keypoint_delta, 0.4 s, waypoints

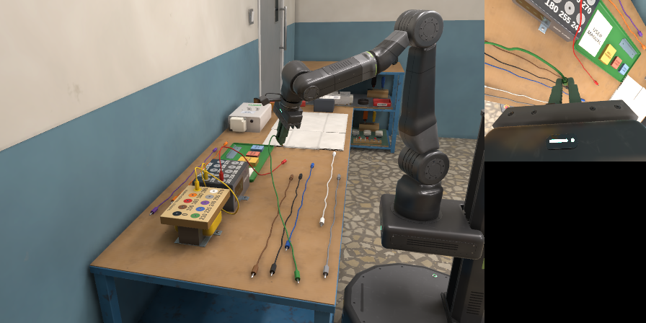R 113 434 1257, -18 94 28, -33 -32 89, 11. Base. Camera 628, -1 38 93, 100 3 0

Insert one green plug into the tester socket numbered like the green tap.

R454486478426478484448491468 B500500500
